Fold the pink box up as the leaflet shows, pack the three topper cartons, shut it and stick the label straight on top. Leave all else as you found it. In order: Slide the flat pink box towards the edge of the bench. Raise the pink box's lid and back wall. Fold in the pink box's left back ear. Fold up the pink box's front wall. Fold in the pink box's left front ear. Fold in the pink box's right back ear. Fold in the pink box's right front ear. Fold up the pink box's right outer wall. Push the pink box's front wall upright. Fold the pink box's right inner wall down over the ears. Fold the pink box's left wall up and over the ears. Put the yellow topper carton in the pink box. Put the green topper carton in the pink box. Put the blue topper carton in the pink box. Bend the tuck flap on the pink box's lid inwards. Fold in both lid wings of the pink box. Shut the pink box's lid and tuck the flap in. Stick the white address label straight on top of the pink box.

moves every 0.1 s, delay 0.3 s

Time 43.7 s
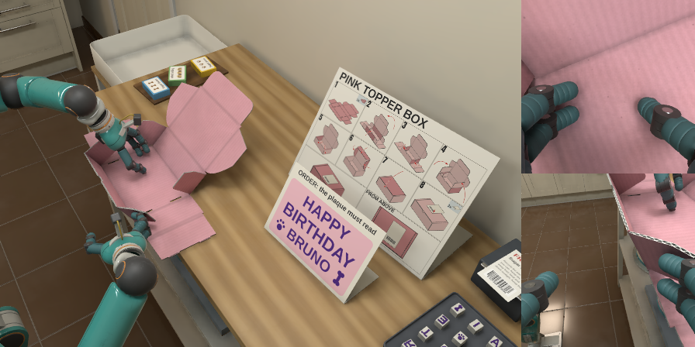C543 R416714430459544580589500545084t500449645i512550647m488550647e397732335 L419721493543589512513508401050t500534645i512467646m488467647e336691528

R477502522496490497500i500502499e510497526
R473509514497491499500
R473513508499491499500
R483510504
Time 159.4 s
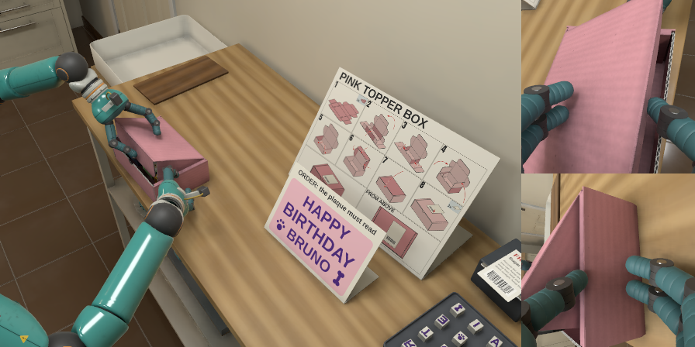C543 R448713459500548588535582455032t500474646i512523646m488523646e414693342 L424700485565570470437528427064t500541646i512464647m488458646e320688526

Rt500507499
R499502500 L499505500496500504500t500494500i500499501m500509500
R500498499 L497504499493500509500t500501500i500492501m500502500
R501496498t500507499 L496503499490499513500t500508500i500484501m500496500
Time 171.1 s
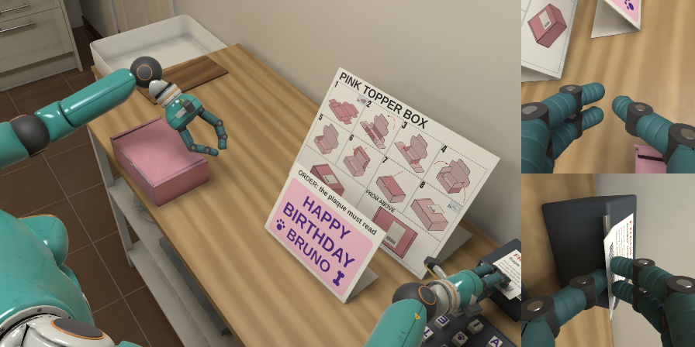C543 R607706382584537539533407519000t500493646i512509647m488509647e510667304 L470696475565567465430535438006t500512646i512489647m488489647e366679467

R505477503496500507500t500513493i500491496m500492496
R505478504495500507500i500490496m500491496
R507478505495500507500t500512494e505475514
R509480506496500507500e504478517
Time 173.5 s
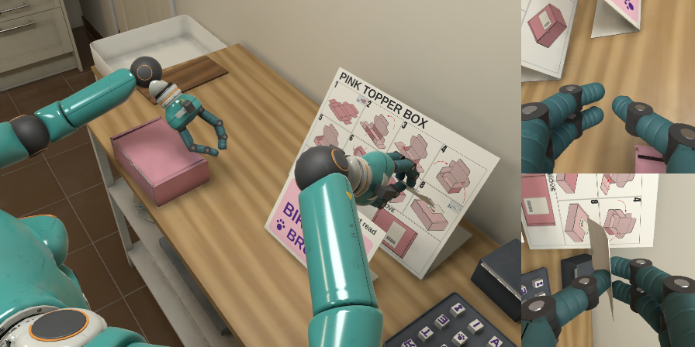C543 R551649397568557547544418536000t500495645i512507646m488508646e510629295 L470696475565567465430535438006t500512646i512489647m488489647e366679467

R448502532500497501500
R450502533500497501500
R451504534500496500500
R451506535500496500500e494502552
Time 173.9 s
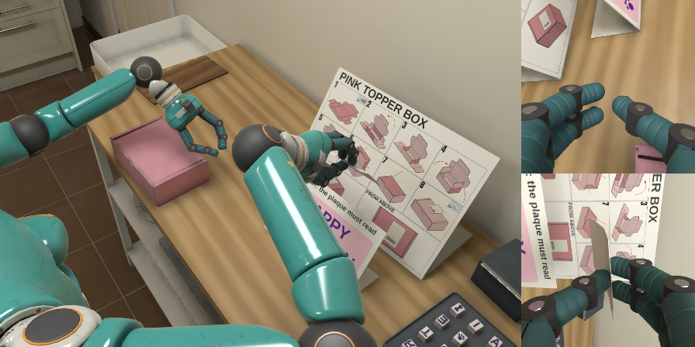C543 R529649411565557550542418539000t500495645i512507646m488508646e513630310 L470696475565567465430535438006t500512646i512489647m488489647e366678467

R453508536500496500500e490501552
R454509537500496500500e487503553
R455513538500496500500e483507552
R457517538500497500500e480509549
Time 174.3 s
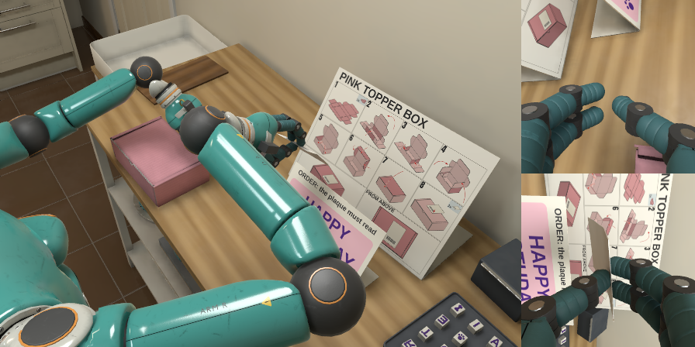C543 R508651426562557553540418541000t500495645i512507646m488508646e513632331 L470696475565567465430535438006t500512646i512489647m488489647e366679467

R461523536500496500500e479512542
R466535531500496500500e482519534
R477546521500496500500e488526521
R488550512500496500500e495528508
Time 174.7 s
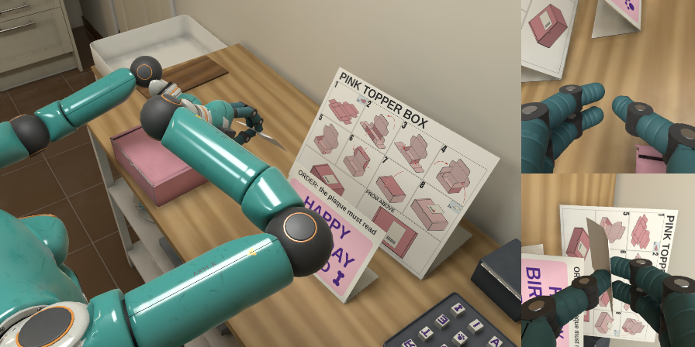C543 R489657443559557557538418543000t500495645i512507646m488508646e506634354 L470696475565567465430536438006t500512646i512489647m488489647e366679467

R496534505
R499512501
hold
hold
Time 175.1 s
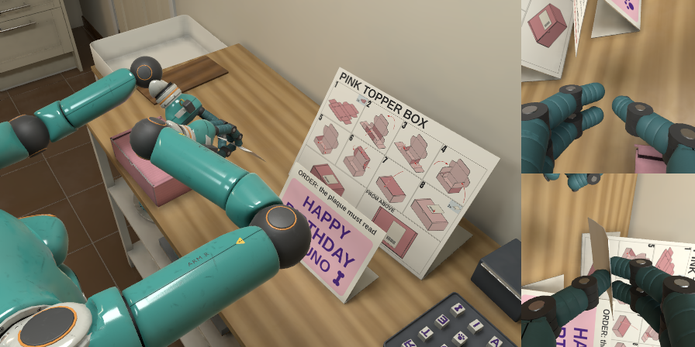C543 R481677452556557559535418545000t500495645i512507646m488508646e500646364 L470696475565567465430535438006t500512646i512489647m488489647e366679467

hold
hold
hold
R500499499
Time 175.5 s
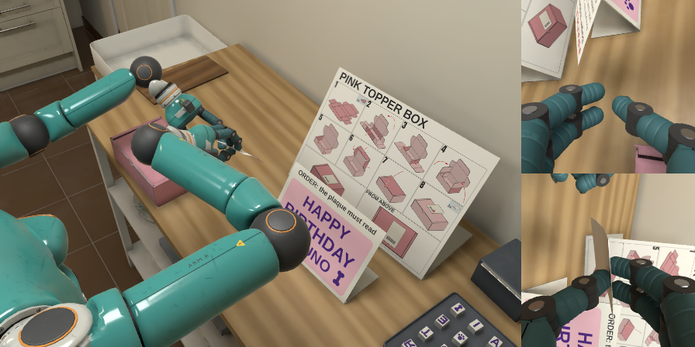C543 R480677452556557560535418545000t500495645i512507646m488508646e500646364 L470696475565567465430535438006t500512646i512489647m488489647e366679467

hold
hold
hold
B500501500
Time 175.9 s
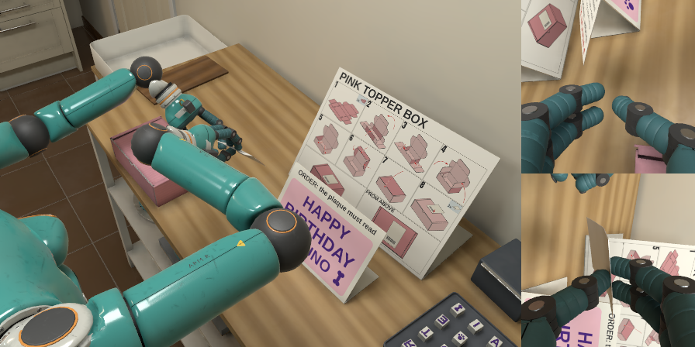C543 R481677451556557560535418545000t500495645i512507646m488508646e500646364 L470696475565567465430535438006t500512646i512489647m488489647e366679467

Rt500510495 B500503499
B499507497
B498511495
B498514494
B498517493
B498520492
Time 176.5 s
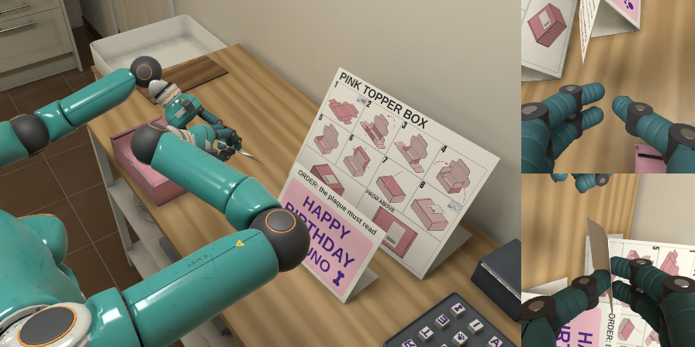C543 R480677452556557559536418545000t500495645i512507646m488508646e499646364 L470696475565567465430535438006t500512646i512489647m488489647e365679468

B497523490
B496526489
B496529488
B496531487
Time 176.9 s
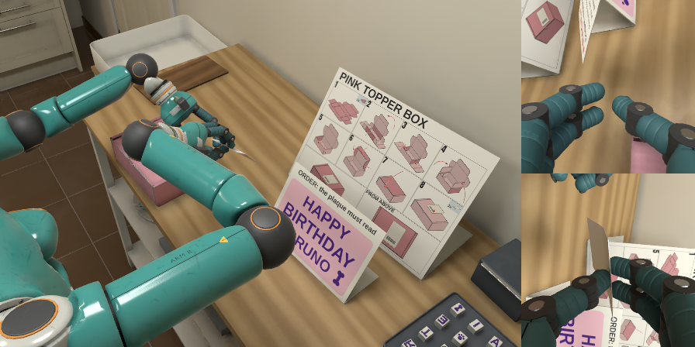C543 R476677454557557558537418544000t500495645i512507646m488508646e494646366 L466696478564567463429535440006t500512646i512489647m488489647e362679472

B496533486
B496535485
B496537485
B496538484
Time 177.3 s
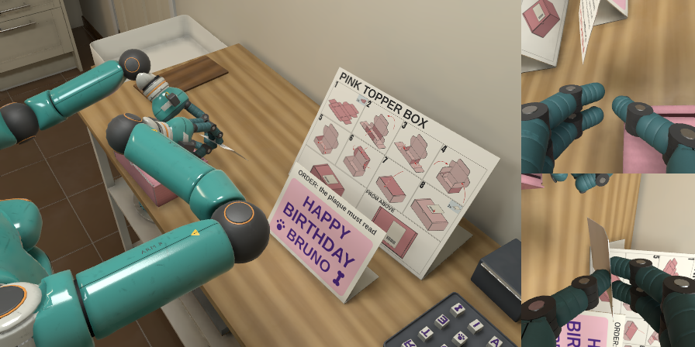C543 R469677457560557556538418543000t500495645i512507646m488508646e484646369 L460696481563567461427535442006t500512646i512489647m488489647e356679480

B495538484
B495539484
B495540484
B495539483
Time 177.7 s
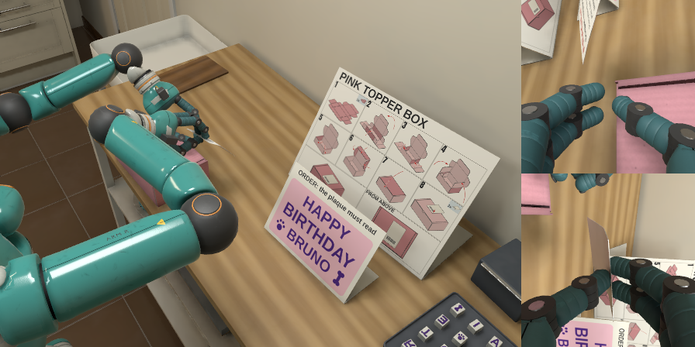C543 R461677462562557553540418541000t500495645i512507646m488508646e472646373 L453696487561567458424535446006t500512646i512489647m488489647e349679490

B495539483
B496538484
B496537485
B496536485
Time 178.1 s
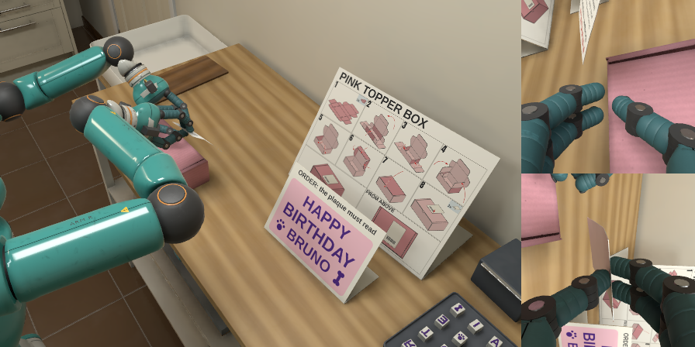C543 R451677469565557550542418539000t500495645i512507646m488508646e456646380 L445696494559567455421535450006t500512646i512489647m488489647e340679504

B496534486
B496533486
B496530487
B496528488
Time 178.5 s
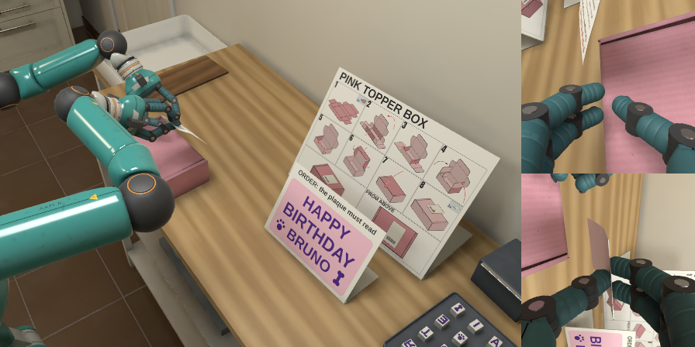C543 R444677475567557547544418537000t500495645i512507646m488508646e444646386 L438696500557567452419535454006t500512646i512489647m488489647e335679515

B497525490
B497522491
B498519492
B498516493
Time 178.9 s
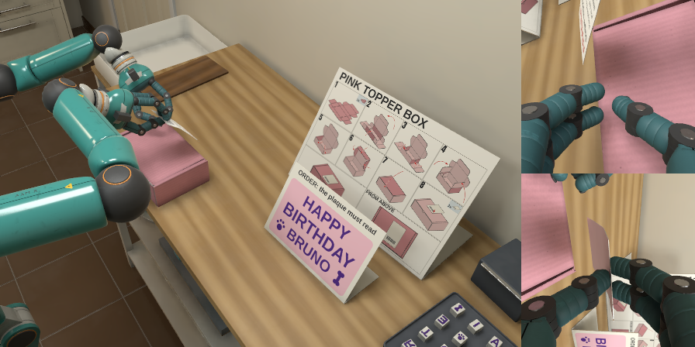C543 R439677479569557544545418536000t500495645i512507646m488508646e437646390 L434696505555567450417535456006t500512646i512489647m488489647e331679522

B498512495
B499509496
B499505498
hold
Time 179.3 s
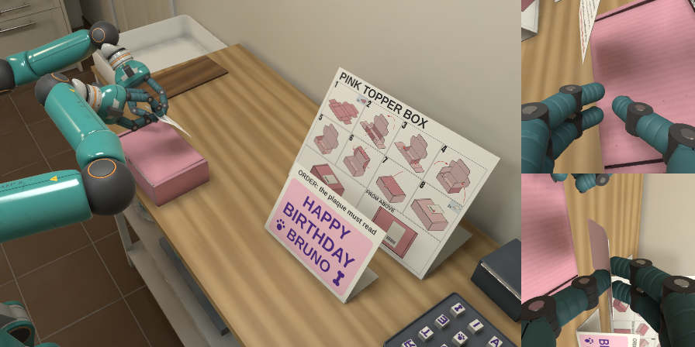C543 R434677483570557543546418534000t500495645i512507646m488508646e430646394 L430696509554567449416535458006t500512646i512489647m488489647e328679529

hold
R500501499
R500507501500499500500
R499513502
